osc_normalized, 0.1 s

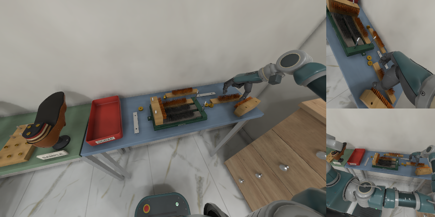R 514 -417 930, 0 0 -100, 77 64 0, 66, tips 15 6 125, 24 87 126, 6 87 126, -10 40 66, -22 39 59. Base. Camera 130 -14 1301, 66 -7 -75, -11 -99 0

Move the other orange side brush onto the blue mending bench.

[-0.002, 0.160, 0.032, 0.011, 0.001, 0.103, -0.37, 0.000, 0.000, 0.000, 0.000, 0.000, 0.000, 0.000, 0.000, 0.000, 0.000, 0.000, 0.000, 0.000, 0.000, 0.000, 0.000, 0.000, 0.000]
